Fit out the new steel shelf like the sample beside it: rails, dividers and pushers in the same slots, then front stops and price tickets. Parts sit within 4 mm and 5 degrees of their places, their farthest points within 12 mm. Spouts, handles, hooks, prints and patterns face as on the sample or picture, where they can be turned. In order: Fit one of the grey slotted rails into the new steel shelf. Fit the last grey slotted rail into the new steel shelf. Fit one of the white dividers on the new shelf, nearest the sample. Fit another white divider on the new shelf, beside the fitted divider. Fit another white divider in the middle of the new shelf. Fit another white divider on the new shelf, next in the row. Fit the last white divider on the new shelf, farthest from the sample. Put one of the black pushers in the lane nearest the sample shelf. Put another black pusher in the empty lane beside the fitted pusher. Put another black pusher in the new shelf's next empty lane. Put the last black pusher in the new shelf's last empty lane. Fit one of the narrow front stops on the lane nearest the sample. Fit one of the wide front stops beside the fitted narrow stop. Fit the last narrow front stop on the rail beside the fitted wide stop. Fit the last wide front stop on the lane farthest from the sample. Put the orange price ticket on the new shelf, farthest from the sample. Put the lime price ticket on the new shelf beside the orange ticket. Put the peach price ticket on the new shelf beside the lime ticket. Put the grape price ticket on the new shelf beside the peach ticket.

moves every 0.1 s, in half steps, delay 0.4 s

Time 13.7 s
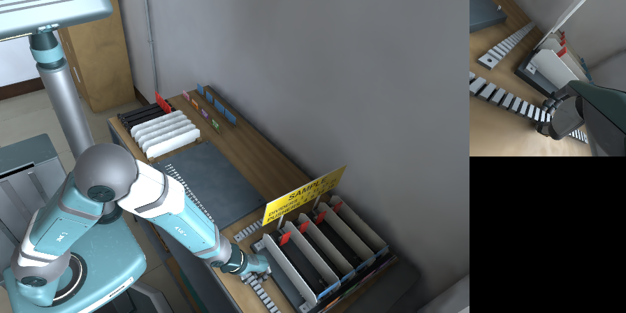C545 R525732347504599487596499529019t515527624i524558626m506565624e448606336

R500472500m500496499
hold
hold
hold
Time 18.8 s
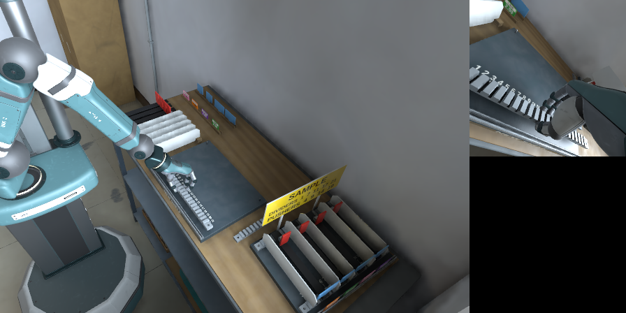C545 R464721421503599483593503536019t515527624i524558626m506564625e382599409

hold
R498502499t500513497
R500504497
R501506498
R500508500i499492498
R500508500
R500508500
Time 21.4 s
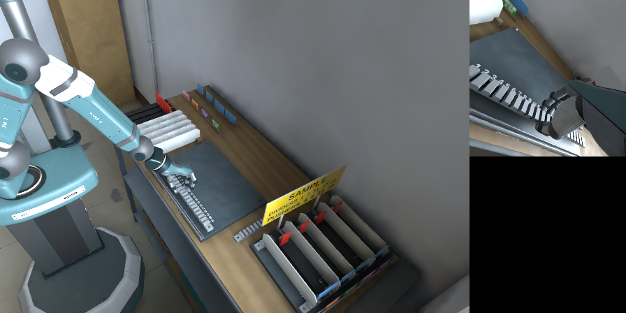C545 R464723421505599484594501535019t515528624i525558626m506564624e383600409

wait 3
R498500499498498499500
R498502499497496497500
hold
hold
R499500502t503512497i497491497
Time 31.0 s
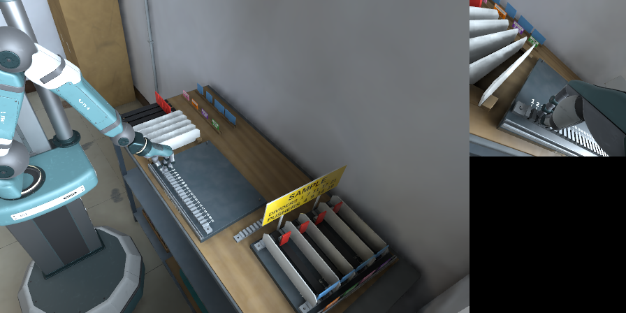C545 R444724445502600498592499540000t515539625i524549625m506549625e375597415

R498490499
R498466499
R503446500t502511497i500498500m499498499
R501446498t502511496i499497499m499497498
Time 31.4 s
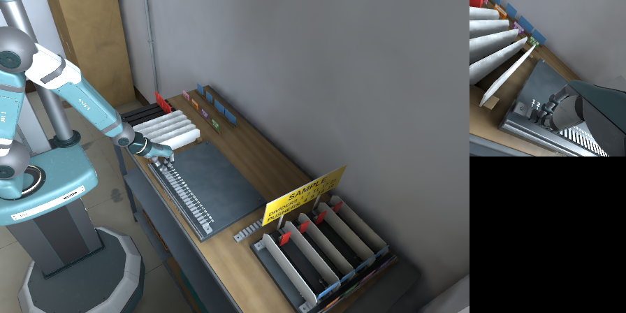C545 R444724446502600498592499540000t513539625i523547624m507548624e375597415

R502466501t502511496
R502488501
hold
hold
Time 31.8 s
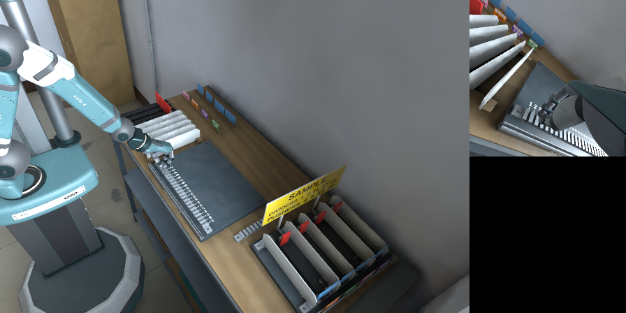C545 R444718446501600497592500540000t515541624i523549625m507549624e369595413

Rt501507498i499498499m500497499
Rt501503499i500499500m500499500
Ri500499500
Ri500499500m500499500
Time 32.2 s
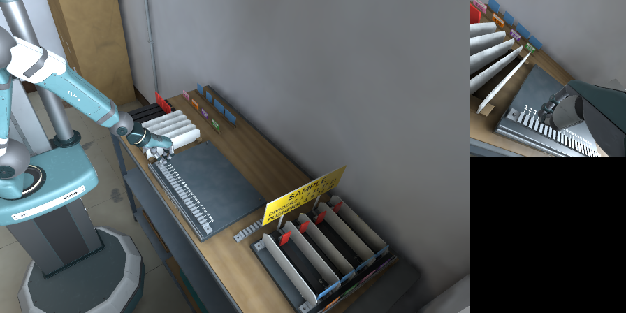C545 R444714446501600497592500540000t515542624i523549625m506549624e366594412

B499500500
B491500500
B476500500
B460500500
B449500500
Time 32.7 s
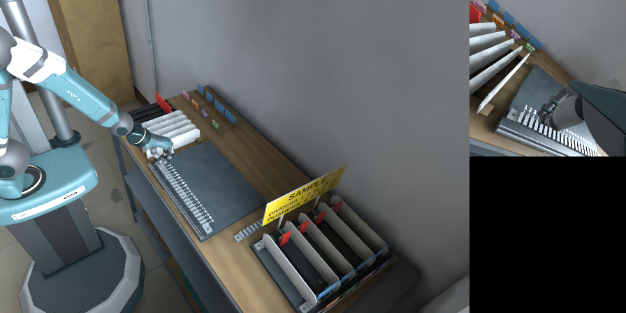C545 R444714446501600497592500540000t515541624i524550626m506550625e366594412

B446500499
B451500499
B462500500
B478500500
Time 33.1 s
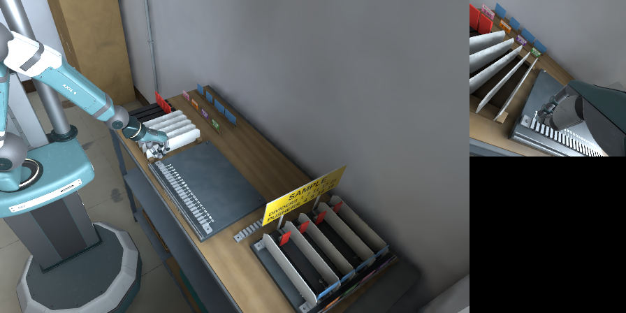C545 R437714455501600497592500540000t515541624i524550626m507550625e361594419

hold
hold
hold
hold
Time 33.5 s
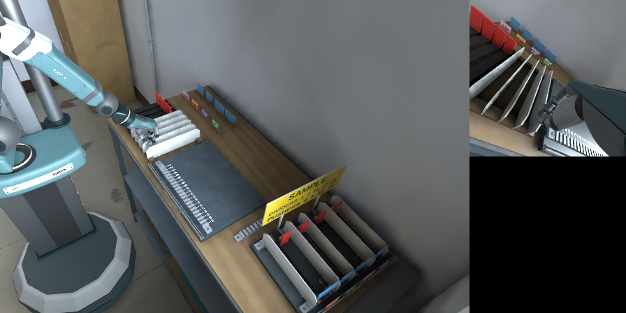C545 R426714470501600497592500540000t515541624i524550626m507550625e349594435

hold
hold
hold
hold
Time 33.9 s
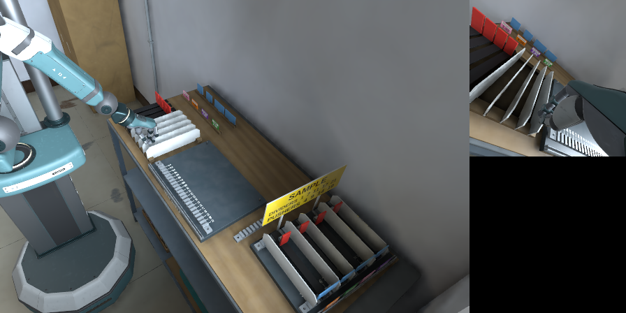C545 R426714470501600497592500540000t515541624i524550626m507550625e348594436

R525490479503510500500t500503499i500500499m500500499
R552484455504522501500t500496500i501509501m500507500
R572488437507530501500t500485501i502517501m501518501
R580498426507532501500t500480500i500520500m501522501
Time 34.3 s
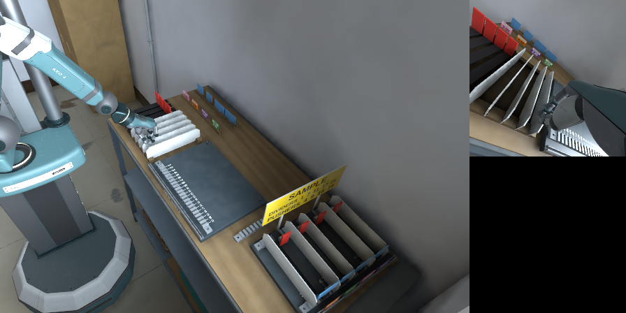C545 R426714470501600497592500540000t515541624i524550626m507550625e348594436

R586502420506532499500i499516499m500516500
R587502418506532499500
R587502418508532499500
R587504418508530499500
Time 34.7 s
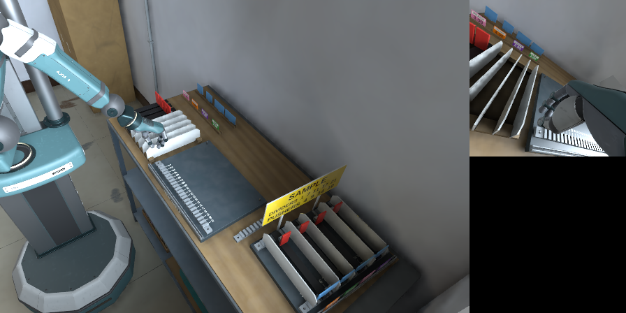C545 R439712459500600501598499522021t515529625i525564626m507566626e353595434

R587504418507530498500t500499500
R587504418508528496500
R585504417508528496500
R585504417507526498500
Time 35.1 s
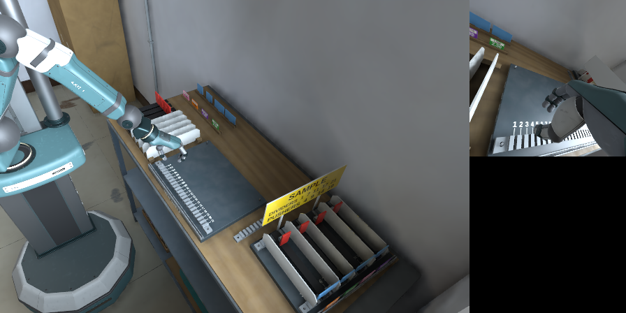C545 R454712446501600506600499502037t515521624i524573625m507573625e361598432

R585502417507524498500
R587502418508524496500
R586504420508524496500
R586504420508522496500
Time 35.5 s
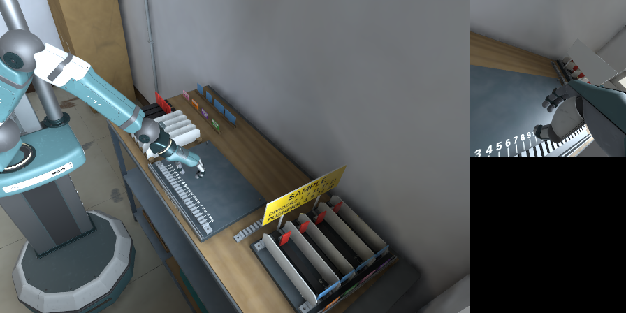C545 R474713428504599512598499480038t515520624i524573625m507573625e375606426

R584504419508522496500
R584504419507522495500
R584504422507520495500
R583504423507520495500
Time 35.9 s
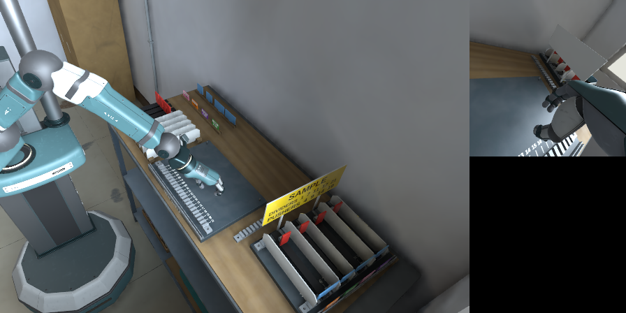C545 R490714414507598517594499465038t515520624i524573625m507573625e384613421

R573504433507518495500
R558502444507514495500
R535500467503508497500
hold
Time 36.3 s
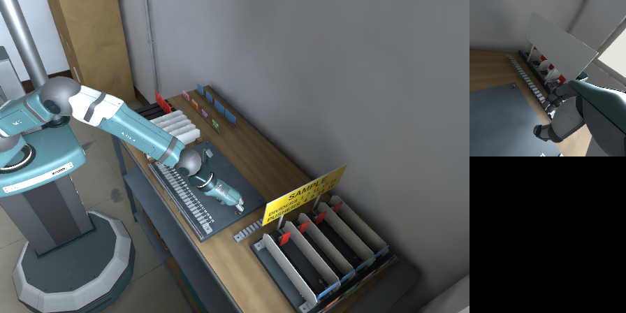C545 R508714398511597521588500452038t515520624i524573625m507573625e394627415

hold
hold
hold
R511520493
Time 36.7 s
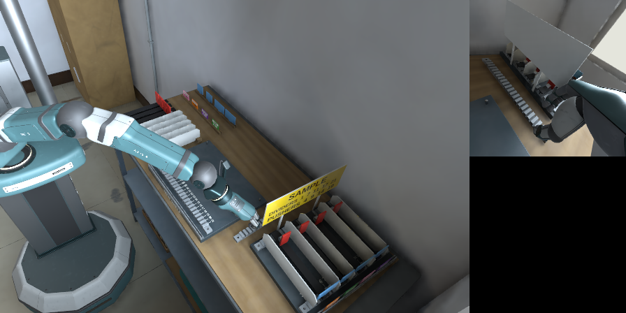C545 R518715388515596523583500444038t515520624i524573625m507573625e401641410

R519540490500502500500
R518558491
R508558496
R500554500
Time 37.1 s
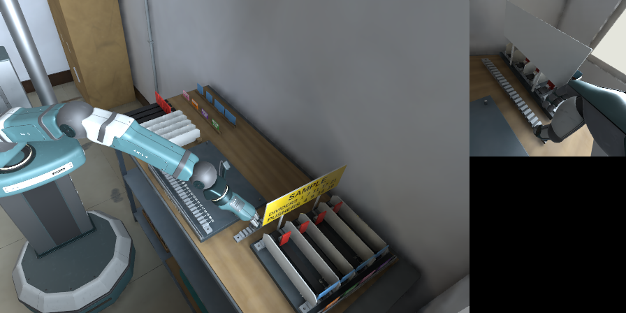C545 R518715388515596523583500445038t515520624i524573625m507573625e401641409

R498548499
R500530500
R500510500
Rm499502500
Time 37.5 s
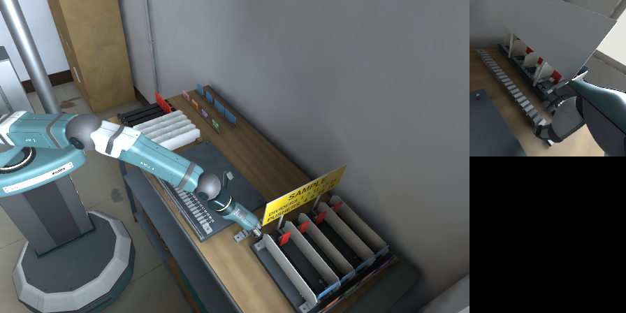C545 R521728387515596523583500444038t515520624i524573625m507573625e405652408

hold
hold
R498506499t500504500i500496500m500496500
R498508499
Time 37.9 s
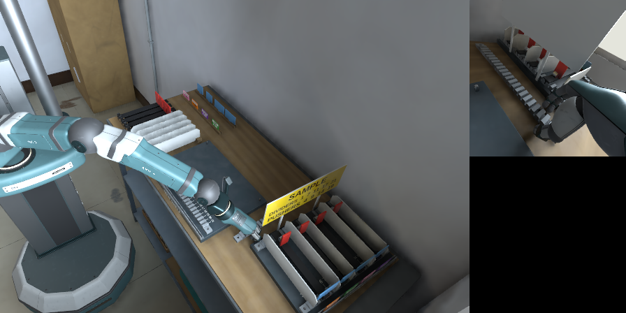C545 R521731387516596523583500444037t515520624i524573625m507572625e406653408

Rt500504500i500496500
Rt500504500i500496500m499496500
Ri500496500
Rt500503500i500496500m499496500
Rt500504500i500496500m500496500
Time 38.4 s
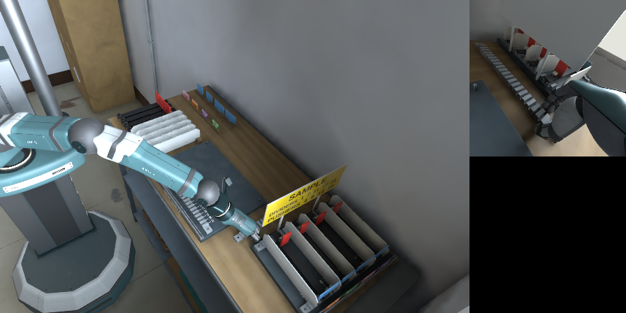C545 R521732386516596523583499444032t515524624i524570625m507570625e406654408

Rt500499500i500501500m500496500
Rm500495500
Rt500503499i500497499m499499499
Rt501509498i499494499m499497499
Rt501514497i499492498m499495498
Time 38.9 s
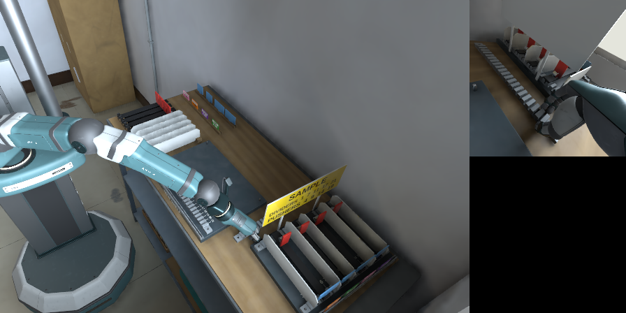C545 R521732386516596523583499444026t515527624i524566626m507569625e406654408

hold
Ri499492498
Ri499491498m500498500
R497504500
R486502491495496503500i499490498m500498500
R475500480492492507500
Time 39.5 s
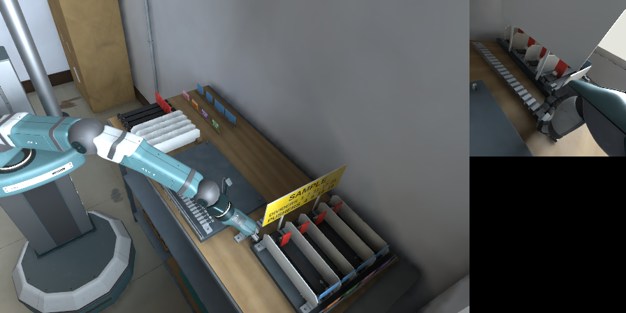C545 R521732386516596523583500444020t516530624i524567625m506564624e406654408

R467498474492494507500
R465500474
R463500473496500502500
R461500471496500502500t500507498i499493498m500500499
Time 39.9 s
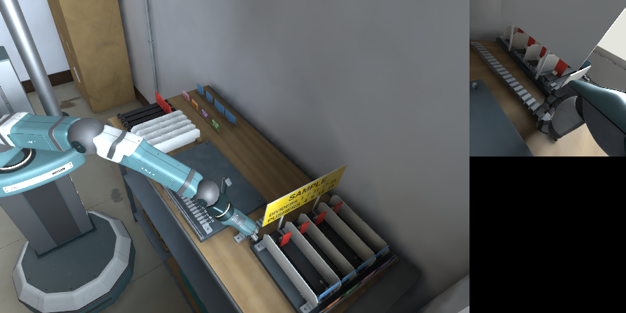C545 R520732386515596522583499445019t516530624i524567626m506563624e405653408

R458500469496500505500
R455500466496500505500
R452500464495500503500m500499500
R447500460495502503500
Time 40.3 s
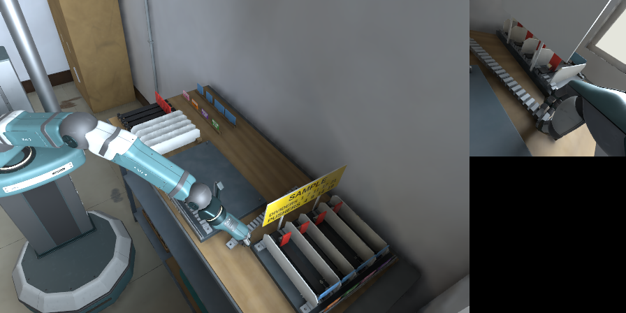C545 R513732380512598518585499447019t515530624i524565626m506563624e402646406

R446500456496502505500
R443500456496502505500
R441500455495502503500
R438500452493500505500
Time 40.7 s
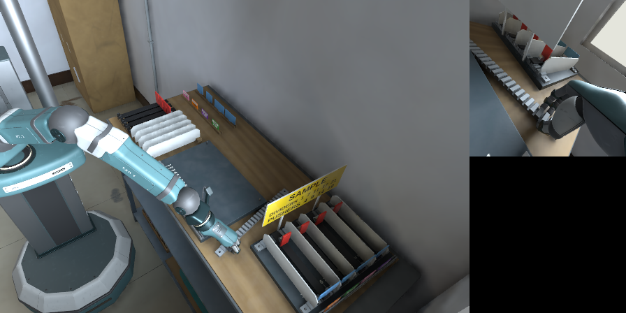C545 R504732373510598515585500447019t515530624i524565625m506563623e398639403

R439500451493500505500
R439500451493500505500
R439500451493500505500
R442500448493500505500
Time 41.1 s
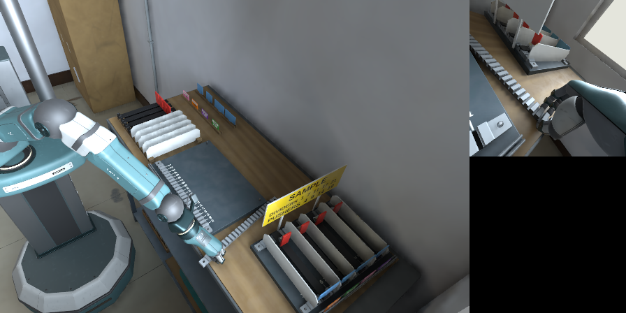C545 R492732364508599512584500445019t515530624i524565625m506563624e393632400

R454500442492498507500t501507499
R469500436491496508500
R489502434488492508500
R505502437488490508500t502508498i499493498
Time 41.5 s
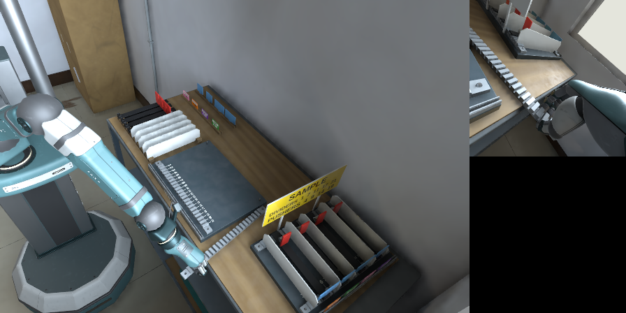C545 R477732353505600506583499445019t515530624i524565625m506563624e386626395

R521500445489488507500
R532500451491488505500
R537500461489488504500
R538500466490488502500
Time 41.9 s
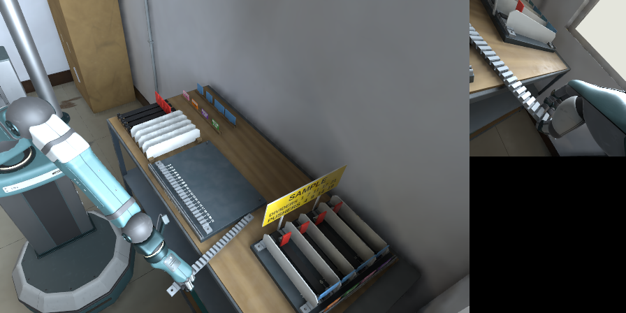C545 R472732340500600499585500448019t515530624i524564625m506563624e386628390

R535500472492488504500t502509498m500497499
R536500475492488504500t502508498i498494499
R535500476492488504500
R532500480492490501500t503509498
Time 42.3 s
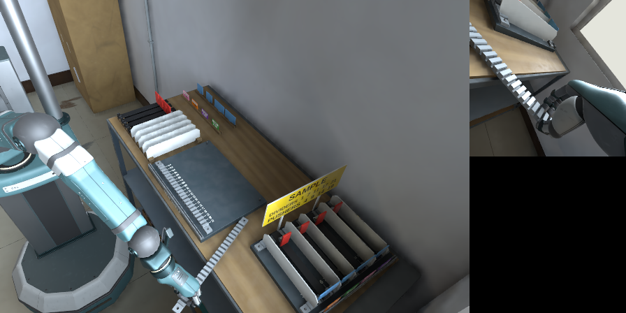C545 R479732331496600492590500456019t515530624i524564625m506563624e389637386

R520500488494494501500t503511497
Rt503512496i499493498m500496498
R501500498t503510498i500494499m500497499
Rt503507498i500495499
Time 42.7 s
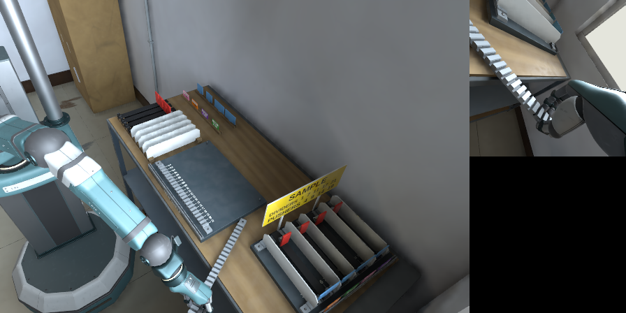C545 R485732326494599487593501463018t515530624i524563625m506563624e392644385

hold
Rt502508498
R498500499m500498499
hold
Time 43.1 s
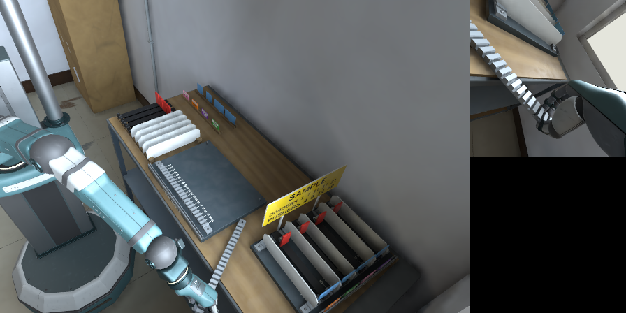C545 R488732324494599484594500465018t515530624i524563625m506563624e393648384

hold
R498500496
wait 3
Rt501504499i499498499m500499499
R498498499t501500500i500499500m500499500
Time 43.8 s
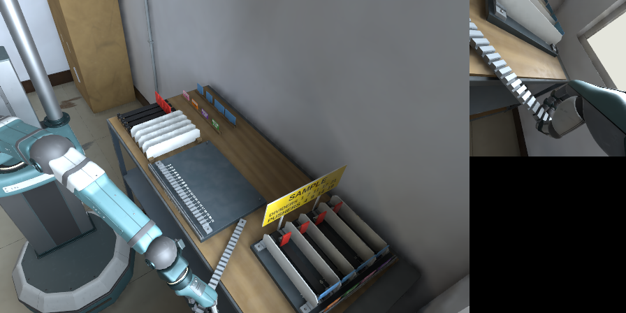C545 R488732324494599484594500465018t515530624i524563625m507563624e393648384

R500496497t500498500i500502500m500502500
R500492497t500496500i500504500m500504500
R500474500i500504500m500505500
R502452504i500505500m500502500
R511450527504500498500i500503500m500502501
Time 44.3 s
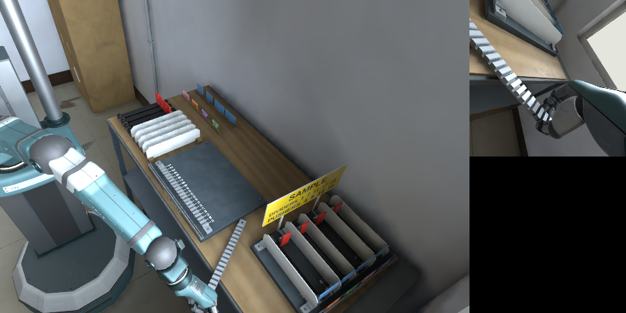C545 R488732324494599484594500465019t515529624i524563625m507563624e393648384

R521462556508502496500t500499500
R531478579511502496500
R538488590512502494500m500501501
R540496594512502494500
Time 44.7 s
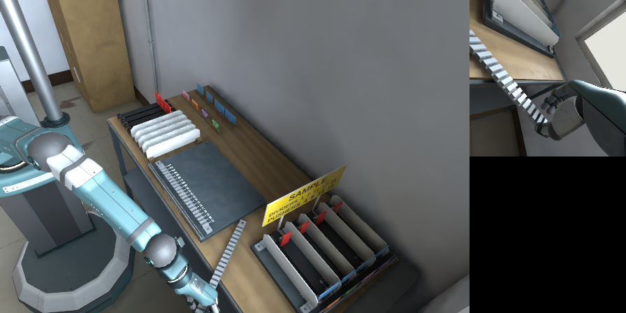C545 R488725324494599484594500465028t515525624i524569625m507567624e392644385

R538494593512502494500
R533494583511502496500
R527496565510502498500
R515500538
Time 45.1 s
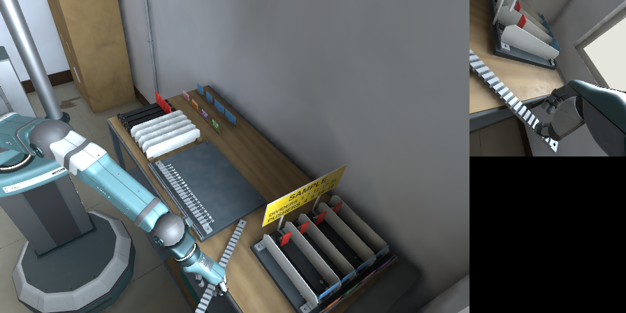C545 R495721341497600492593500463030t515525624i524569625m507569625e395640392

R506500515
hold
hold
hold
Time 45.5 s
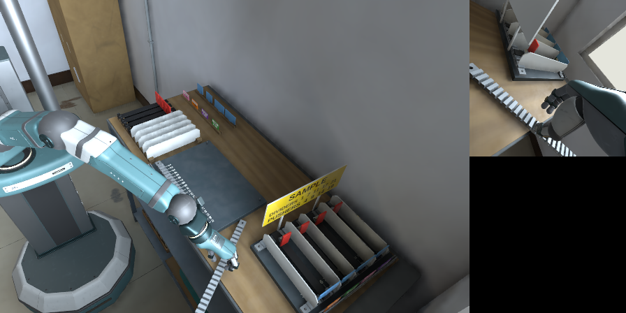C545 R501720356500600499593500462030t515525624i524569625m507569626e397639398

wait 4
R502524501
R502548501
R502562501
R499554502
